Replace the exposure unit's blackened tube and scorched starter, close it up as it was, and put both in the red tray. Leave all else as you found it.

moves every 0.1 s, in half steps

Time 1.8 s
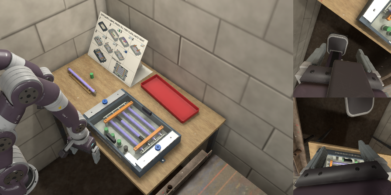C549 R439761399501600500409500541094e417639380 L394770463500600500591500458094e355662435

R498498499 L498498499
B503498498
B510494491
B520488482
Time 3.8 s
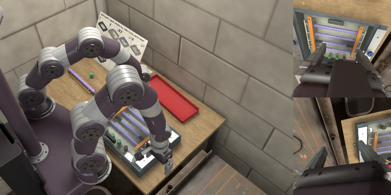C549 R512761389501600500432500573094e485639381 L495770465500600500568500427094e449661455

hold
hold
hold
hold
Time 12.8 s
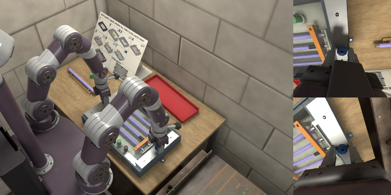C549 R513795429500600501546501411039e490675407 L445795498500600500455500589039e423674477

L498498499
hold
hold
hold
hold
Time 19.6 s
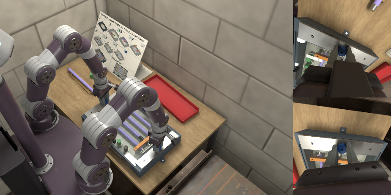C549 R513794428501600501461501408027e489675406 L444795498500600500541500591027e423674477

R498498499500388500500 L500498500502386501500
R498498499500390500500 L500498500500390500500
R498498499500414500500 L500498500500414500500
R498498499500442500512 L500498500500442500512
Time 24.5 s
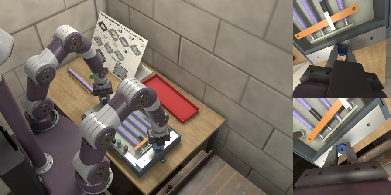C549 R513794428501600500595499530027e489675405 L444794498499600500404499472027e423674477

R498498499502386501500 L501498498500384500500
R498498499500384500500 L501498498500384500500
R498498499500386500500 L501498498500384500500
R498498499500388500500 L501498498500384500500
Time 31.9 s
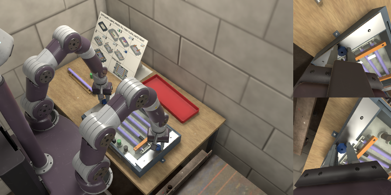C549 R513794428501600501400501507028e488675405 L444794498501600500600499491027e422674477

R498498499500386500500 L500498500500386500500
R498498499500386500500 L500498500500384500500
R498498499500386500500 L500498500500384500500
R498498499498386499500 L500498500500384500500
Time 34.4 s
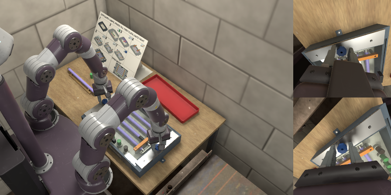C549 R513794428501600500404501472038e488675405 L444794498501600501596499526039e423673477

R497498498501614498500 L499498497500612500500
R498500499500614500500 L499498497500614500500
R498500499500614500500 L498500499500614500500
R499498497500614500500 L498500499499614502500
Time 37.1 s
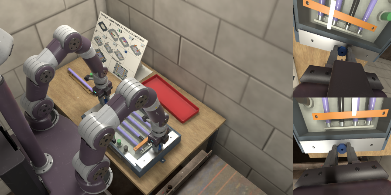C549 R513794428501600500552499585028e488675405 L444794498500600500446500416027e423674477

R499498497500380500500 L500498500500378500500
R499498497500378500500 L500498500500378500500
R499498497500378500500 L500498500500378500500
R498498499498380499500 L500498500500380500500
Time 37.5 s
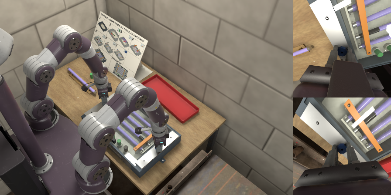C549 R513794428501600501469500595028e488675405 L444794498500600500529500404027e423674477

R498498499498380499500 L500498500500378500500
R498498499500380500500 L500498500500378500500
R498498499500380500500 L500498500500378500500
R498498499498380499500 L500498500500378500500
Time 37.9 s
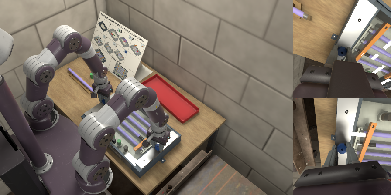C549 R513794428501600501408501538028e488675405 L444794498500600500592499461027e423674477

R498498499498380499500 L500498500500380500500
R498498499500380500500 L500498500500380500500
R498498499500380500500 L500498500502380501500
R498498499500380500500 L500498500502380501500
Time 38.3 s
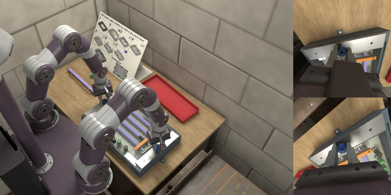C549 R513794428501600501411501454028e488675405 L444794498500600500590500544027e423674477

R498498499500380500500 L500498500500380500500
R498498499500380500500 L500498500501378498500
R498498499500380500500 L500498500500378500500
R498498499500386500500 L500496500500384500500
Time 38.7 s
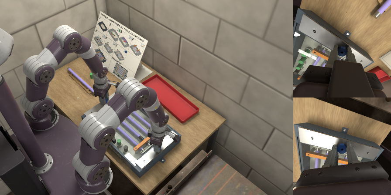C549 R513794428501600501478501402028e488675405 L444794498500600500524500597027e423674477

R498496499500410500500 L500494500501410498500
R498494499500440500500 L500492500503440499500
R498494499500468500500 L500494500502468501500
L499498497500488500500
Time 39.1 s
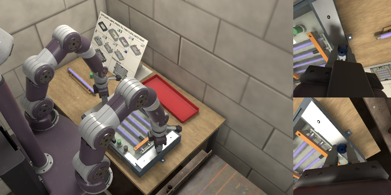C549 R513793428501600501526500403028e488674405 L444793498500600501476499597027e422673476

hold
hold
L498498499
hold
R499496497500502500500 L496496499500502500500
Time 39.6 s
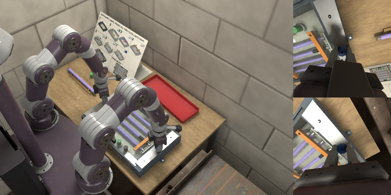C549 R513793428500600501526500403028e488674405 L444793498500600501475499597027e422673476

R502484489500516500500 L481484507500514500500
R504474476500536500500 L462472518500530500500
R507478464500566500500 L435478534500550500500
R509490453498588499500 L410490546500568500500
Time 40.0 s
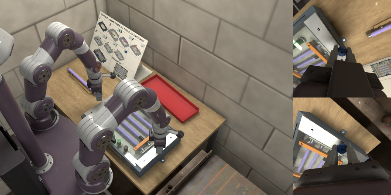C549 R515789423500600501492501400028e487671401 L435789503501600500501500600027e416670477

R511498450498598499500 L398498553501578503500
R512500448498600499500 L397500554501582503500
R512502448500600500500 L398500553501582503500
R510510452500596500500 L403506549502578501500
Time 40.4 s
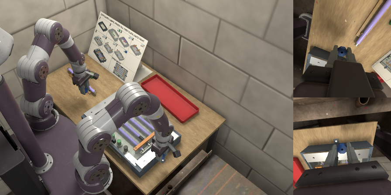C549 R517790412501600501428501430028e489670395 L414789515501600500556499583027e404670484

R507536464498568499500 L426536535502556501500
R504566476497538501500 L456568519501532503500
R505584489 L482588510501514503500
R503586495 L496588502
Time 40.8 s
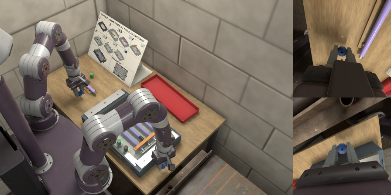C549 R519804408500600500413500451028e497678396 L406804519500600499572500569027e399679494

R499564497501500498500 L498566499
R497538498 L498540496
R497518498 L498518496
R498508499501498498512 L499508497503500499513
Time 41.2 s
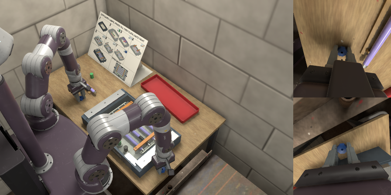C549 R518811408501600500413501451028e502686398 L406812519500600500572499569032e400687499

R500504500
L499500497500500500500
hold
R498492499 L498492499
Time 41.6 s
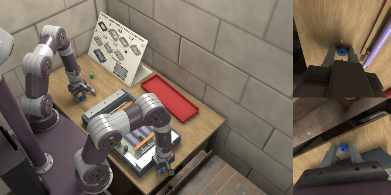C549 R519812408501600501413501451040e502687399 L406812519500600501572499569040e401688499

R498466499 L498460499
R498436499 L501426498
R496410502 L508404491500506500500
R492406509499506502503 L521404483500518500504
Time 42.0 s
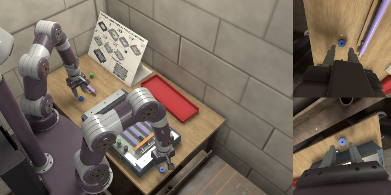C549 R518798409502600501413502451040e496677396 L407797518500600501575499567041e400677492

R489430517499536502500 L543432468500554500500
R486462524499570502503 L563466455497588501503
R482482531500590500500 L578488446497608501500
R481490536500596500504 L583496442497612501503
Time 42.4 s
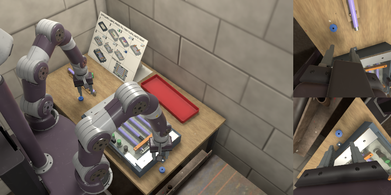C549 R515790415502600500400502499050e489670396 L421790509500600501599500511050e406670483

R477496538502598501500 L584498438498612499500
R475498538502598501500 L582498437498610499500
R475498534500590500500 L576498442498602499500
R480498530500576500500 L566498450498588499500
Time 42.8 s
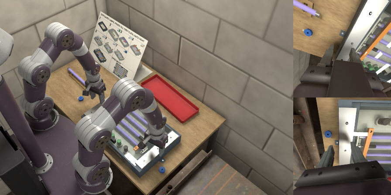C549 R510790422501600499421501561050e485670400 L437790497499600500580501440050e416670475

R488498518503546499500 L541498470499554497500
R494498506502518501503 L516500487499522497503
hold
L499498497498500499500
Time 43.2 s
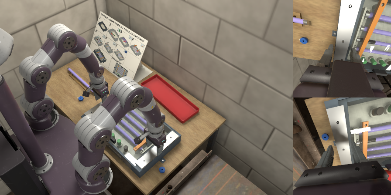C549 R509790424501600500431501572053e485671402 L441790494500600500569500427053e419670473

R498500499 L498498499
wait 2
R498498499
hold
R498500499 L499502497
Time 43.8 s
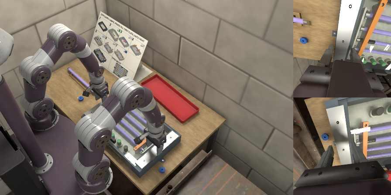C549 R509790424501600500430501572053e485671402 L441790494500600500569500428053e419670473

R498516499501500498500 L499516497
R498530499 L497530498
R498532499 L498532499502500501500
R500524500 L498524499
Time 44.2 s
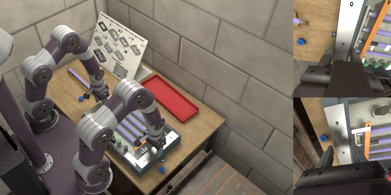C549 R509795424501600500430501572053e487674404 L441795494500600500569500428053e422673476

R498514499 L498514496
R498506499 L497506498
L498500499
hold
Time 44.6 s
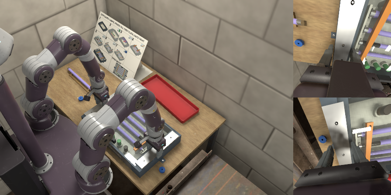C549 R509797424501600500430501572053e488676405 L441797494500600500569500428053e423675476

R498498499502500501480 L500498500500500500480
hold
hold
hold
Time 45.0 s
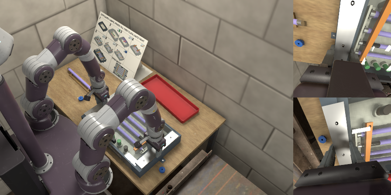C549 R509797424501600501430500572043e488676405 L441797494500600500569500428043e423675476

hold
R498488499 L498492499
R501478498 L498486499
R508464503 L498480499
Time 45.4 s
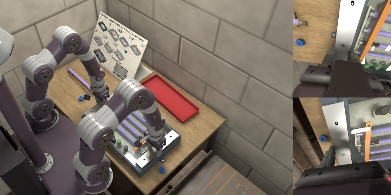C549 R509795424500600501430500572043e487674404 L441796494500600500569500428043e422674476

R521458509 L497476498
R552468522 L492470502
R581486534 L484466506
R597496542 L464476515
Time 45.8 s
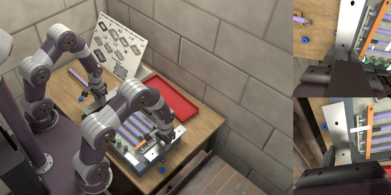C549 R521790430500600500430499572043e490674403 L438790495500600500569500428043e419670474

R598498543 L447490522
R597498542 L435498526
R597496542 L435498526
R597496542 L437500526
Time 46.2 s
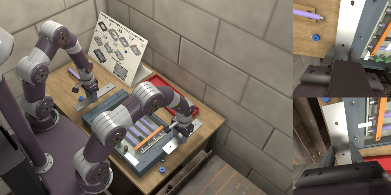C549 R542789439500600500430500572043e500683407 L426790501500600500569500428043e411668477

R597500542 L444508523
R586512537 L462528514
R569528529 L481548504
R541552518 L493554500
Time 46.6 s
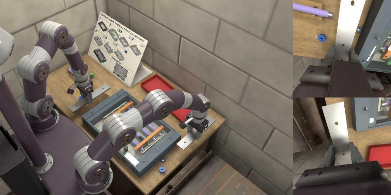C549 R558794446500600500430500572043e510696412 L419797504500600500569500428043e408672483

R516566505 L498546499
R500548500 L499526497
hold
hold
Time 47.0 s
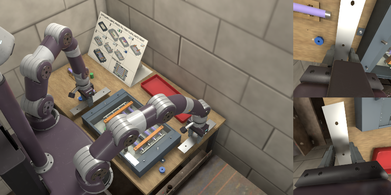C549 R559802446501600501430500572043e512704413 L419802504500600500569501428043e410678487

L497496498
R498502499 L498502499
R500524500501500498500 L500524500
R501546498 L502546501499500497500
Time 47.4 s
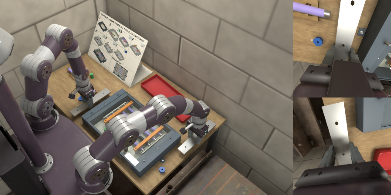C549 R559806446501600501430500572043e512705413 L419806504500600500569500428043e411680488

R498546499 L501546503
R498530499 L499532502
R498514499 L498516499
R498508496500500500510 L499506497500500500510
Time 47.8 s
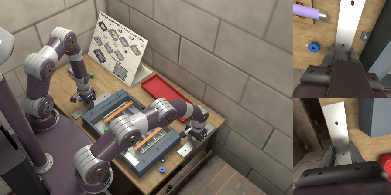C549 R559812447501600501430500572044e514711414 L420812504500600500569500428043e412686492

R498502496500500500509 L498502496500500500509
hold
hold
R498492499 L500496500
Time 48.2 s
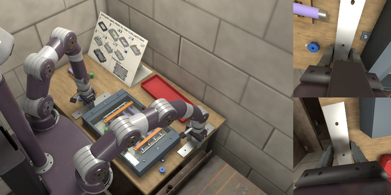C549 R559812446501600501430500572052e514712414 L420813504500600500569500428052e413687493

R498464499 L498486499
R497432501 L498470499
R494406501 L498454499
R487398506500494500497 L498442499
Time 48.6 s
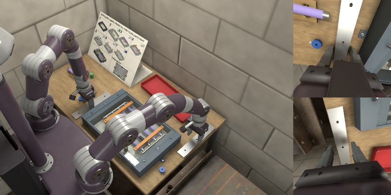C549 R559801447501600501430500572052e512703413 L420807504501600500569500428052e411682490

R462418521500472500500 L499436497
R436448539500450500497 L501434498
R413476555499432502500 L508438498
R402490562499424502497 L517446497499500502492
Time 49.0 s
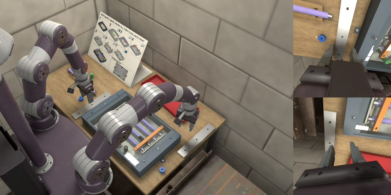C549 R547789454502600501412501547046e503692416 L420794504501600500569500428052e408671482

R397496566499420502500 L530454494
R397498566499420502500 L540460490498500499493
R397498566499422502500 L550468490
R397498566500422500495 L557474490500500500493
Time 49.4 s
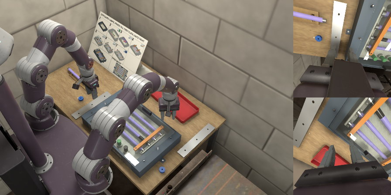C549 R523788470501600501401501485038e492689423 L430785502500600500569500428030e410666476

R397498566502420501500 L560476489500500500500
R401498564501422503500 L558478488498500499497
R410498556499432502500 L548482489499500497500
R426500547500444500500 L535486490
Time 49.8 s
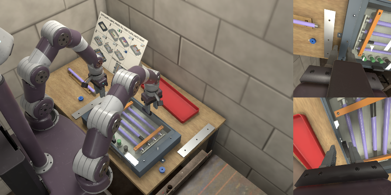C549 R504788482501600500422501438038e481689431 L441781500500600500569500428027e414665472

R456498526502466501500 L519492496
R483498508502486501497 L507496497
hold
hold
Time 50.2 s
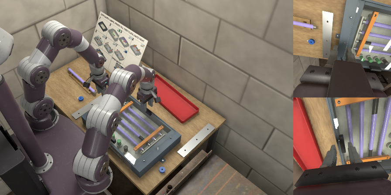C549 R500788485501600501429501430035e478690433 L442781500501600500569499428027e415665472

hold
hold
R498518499500502500500
R497538498
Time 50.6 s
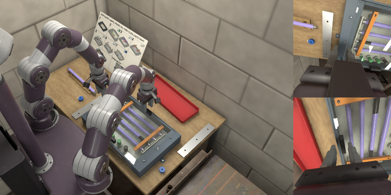C549 R500791485500600500428501430035e478690433 L442781500501600500569499428027e415665472

R497542498
R498530499
R499516497
R499506497
